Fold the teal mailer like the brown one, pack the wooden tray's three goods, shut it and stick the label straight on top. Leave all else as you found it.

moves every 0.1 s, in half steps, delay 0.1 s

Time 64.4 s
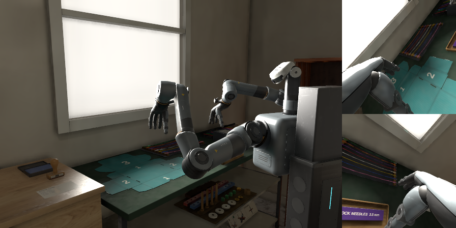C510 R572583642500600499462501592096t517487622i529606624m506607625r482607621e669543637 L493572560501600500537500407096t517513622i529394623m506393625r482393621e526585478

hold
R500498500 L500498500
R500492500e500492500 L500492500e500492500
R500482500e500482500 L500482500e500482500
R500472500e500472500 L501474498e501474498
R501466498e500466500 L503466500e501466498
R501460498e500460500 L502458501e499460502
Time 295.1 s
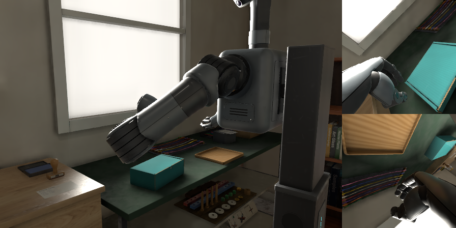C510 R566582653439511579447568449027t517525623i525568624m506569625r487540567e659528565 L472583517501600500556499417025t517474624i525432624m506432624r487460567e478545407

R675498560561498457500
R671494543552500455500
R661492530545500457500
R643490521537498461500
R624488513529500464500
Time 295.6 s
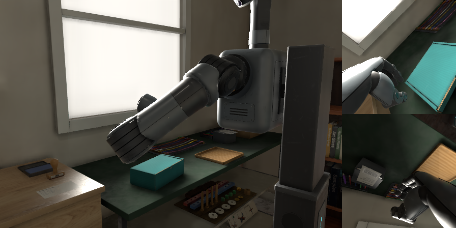C510 R608580664439499579479597485027t517525623i525568624m506569625r487540567e668528553 L472583517501600500556499417025t517474624i525432624m506432624r487460567e478545407

R597488507521500471500
R566492502514500480500
R536496501507500488500
R513496500
R502498501
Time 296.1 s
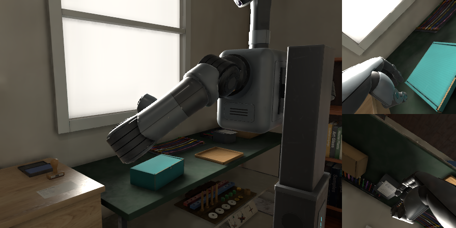C510 R627578666438500578500600500027t517525623i525568624m506569625r487540567e672526546 L472583517500600500556499417025t517474624i525432624m506432624r487460567e478545407

hold
hold
R492522509500502500500
R485546521500504500500
R477572535500506500500
R471590546500506500500
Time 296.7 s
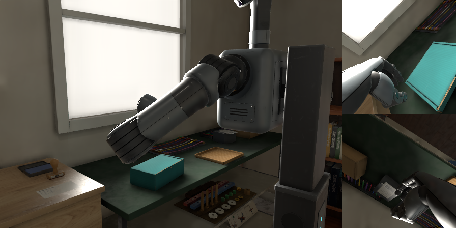C510 R626584669439500580500600500027t517525623i525568624m506569625r487540567e667533550 L472583517500600500556499417025t517474624i525432624m506432624r487460567e478545407

R466596552
R462594554498504499500
R461572551
R462546547
R467522540
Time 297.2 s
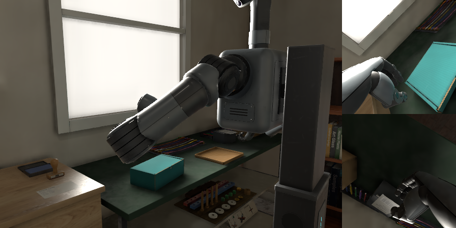C510 R617606682442500581500600500027t517525623i525568624m506569625r487540567e649548561 L472583517500600500556499417025t517474624i525432624m506432624r487460567e478545407

R475508534
R484502523
R489500517500500500500
R494500508
hold
